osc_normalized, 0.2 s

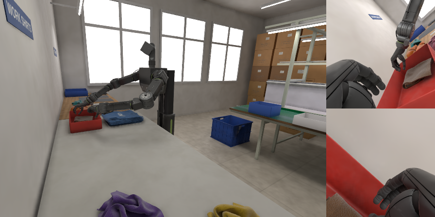R 698 -282 86, 33 0 -95, 95 0 33, 15, tips 13 27 104, 18 54 105, 3 55 105, -10 55 102, -23 56 92. L 588 88 162, 20 -55 -81, -28 76 -58, 40, tips 13 -13 104, 18 -66 105, 3 -66 105, -11 -66 102, -23 -68 92. Base. Camera 711 1370 514, -48 -84 -24, -87 49 3

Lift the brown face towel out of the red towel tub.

[-0.008, 0.001, 0.007, 0.001, -0.003, 0.005, 0.72, 0.003, 0.042, -0.011, 0.000, -0.019, -0.003, 0.000, -0.012, -0.001, 0.000, 0.000, 0.000, 0.000, 0.000, 0.000, 0.000, 0.000, 0.000, 0.000, 0.000, 0.000, 0.00, 0.000, 0.000, 0.000, 0.000, 0.000, 0.000, 0.000, 0.000, 0.000, 0.000, 0.000, 0.000, 0.000, 0.000, 0.000, 0.000, 0.000, 0.000]
